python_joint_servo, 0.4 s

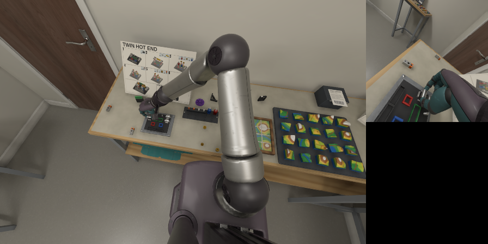R joints -19 56 27 97 47 11 -101, 404 413 48, 0 1 -100, 5 100 1, 9, tips 15 30 124, 16 64 125, 7 45 63, -10 43 56, -22 42 51. Torso joints 774. Base. Camera 6 165 790, 46 6 -88, 14 -99 0
arm.servo_j([-0.340, 0.983, 0.480, 1.684, 0.814, 0.191, -1.755])
arm.gripper.move(0.009)
arm.move_thumb(0.015, 0.030, 0.124)
arm.move_index(0.016, 0.064, 0.125)
arm.move_middle(0.007, 0.045, 0.063)
arm.move_ring(-0.010, 0.043, 0.056)
arm.move_little(-0.022, 0.042, 0.051)
torso.move(0.774)
base.move(0.000, 0.000, 0.000)

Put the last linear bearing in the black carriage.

arm.servo_j([-0.329, 1.005, 0.492, 1.681, 0.810, 0.177, -1.769])
arm.gripper.move(0.000)
arm.move_thumb(0.017, 0.046, 0.119)
arm.move_index(0.018, 0.048, 0.120)
arm.move_little(-0.021, 0.042, 0.051)
